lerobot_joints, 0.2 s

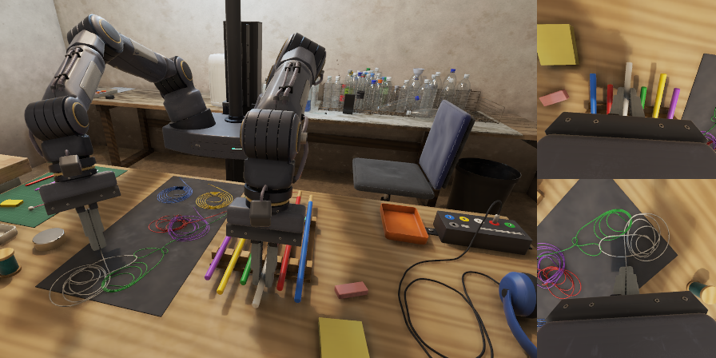R joints -4 70 12 48 -22 51 -33, 701 -53 25, 22 26 -94, 76 -65 0, 0. L joints 6 72 5 31 -26 66 1, 725 259 27, 17 0 -98, -2 -100 0, 9. Torso joints 536. Camera 1067 322 368, -89 -15 -44, -18 98 2
{"right_j1.pos": -3.6, "right_j2.pos": 70.4, "right_j3.pos": 12.0, "right_j4.pos": 47.8, "right_j5.pos": -22.4, "right_j6.pos": 51.5, "right_j7.pos": -32.7, "right_grip.pos": 0, "left_j1.pos": 6.0, "left_j2.pos": 72.1, "left_j3.pos": 5.5, "left_j4.pos": 31.3, "left_j5.pos": -26.2, "left_j6.pos": 66.4, "left_j7.pos": 0.9, "left_grip.pos": 8, "t1.pos": 536.4}

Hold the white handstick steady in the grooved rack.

{"right_j1.pos": -3.8, "right_j2.pos": 66.8, "right_j3.pos": 15.5, "right_j4.pos": 49.2, "right_j5.pos": -24.7, "right_j6.pos": 54.6, "right_j7.pos": -33.5, "right_grip.pos": 0, "left_j1.pos": 4.7, "left_j2.pos": 71.9, "left_j3.pos": 5.5, "left_j4.pos": 25.6, "left_j5.pos": -25.9, "left_j6.pos": 72.5, "left_j7.pos": 0.5, "left_grip.pos": 6, "t1.pos": 537.0}
